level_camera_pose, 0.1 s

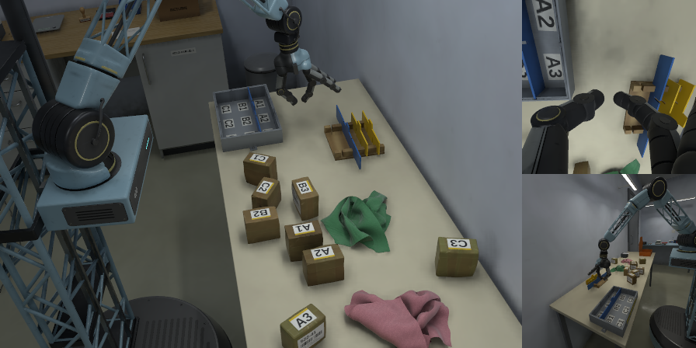R 46 882 1528, 12 99 2, 98 -12 14, 12, tips 0 -19 176, 30 123 159, 0 17 178, -30 125 157. Camera 1019, -5 61 79, 100 9 0
R512720632512599502598488514012t500500500i500500500m500500500r500500500

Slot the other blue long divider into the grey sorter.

R524721625513599502598487513012i500503497
